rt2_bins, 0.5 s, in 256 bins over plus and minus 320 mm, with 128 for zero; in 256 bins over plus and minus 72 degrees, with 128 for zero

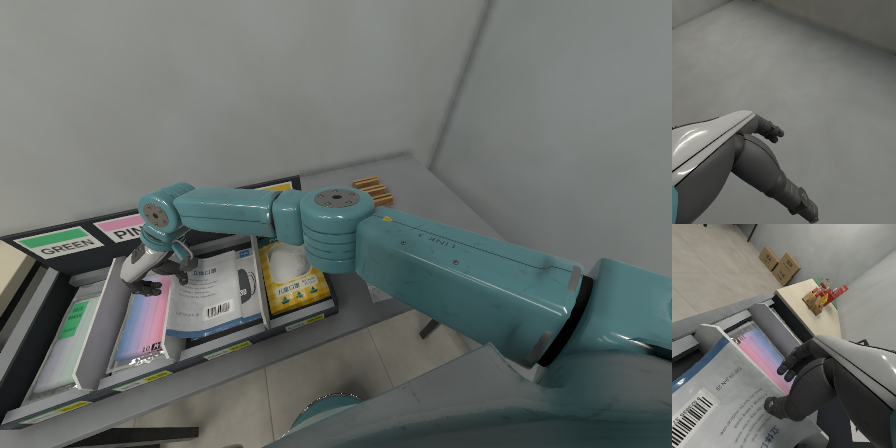R 469 236 105, 7 0 -100, -3 100 0, 36, tips 15 21 124, 21 72 125, 4 72 125. L 207 298 752, 83 -50 24, -45 -86 -24, 96, tips 15 12 123, 21 -106 124, 4 -106 125. Base. Head -20 48. Camera 131 -27 554, 63 -23 -74, -34 -94 0

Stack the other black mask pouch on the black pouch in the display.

0 128 125 128 128 128 128 200 128 131 128 128 125 128 128 124 128 128 128 128 128 128 128 0 128 128 128 128 128 128 128 128 128 128 128 128 128 128
